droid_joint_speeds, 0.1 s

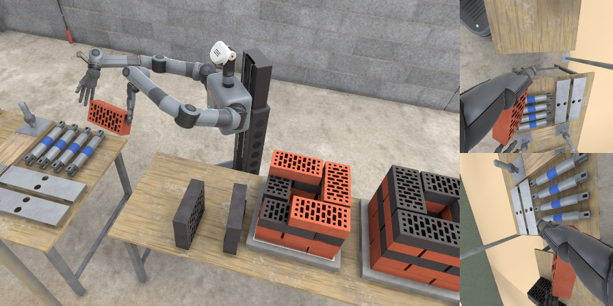R joints 81 55 -63 33 -38 78 -106, 748 -206 458, 8 100 5, 47 1 -88, 28, tips 58 103 74, 33 143 96, 6 153 101, -23 157 76. L joints 109 39 -73 76 -103 89 57, 644 -15 440, 96 3 -28, 28 -11 95, 28, tips 58 -103 74, 33 -143 96, 6 -153 101, -22 -145 96. Torso joints 477. Base. Camera 620 1333 1455, -29 -63 -72, -93 37 5

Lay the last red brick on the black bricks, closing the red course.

[-0.03, 0.00, 0.07, 0.03, -0.06, -0.01, 0.02, 0.70, 0.000, 0.000, 0.000, 0.000, 0.000, 0.000, 0.000, 0.000, 0.000, 0.000, -0.030, 0.009, -0.03, -0.01, 0.02, 0.02, -0.03, 0.01, 0.02, 0.70, 0.000, 0.000, 0.000, 0.000, 0.000, 0.000, 0.000, 0.000, 0.000, 0.000, 0.000, 0.000, 0.111, 0.000, 0.000, 0.00]
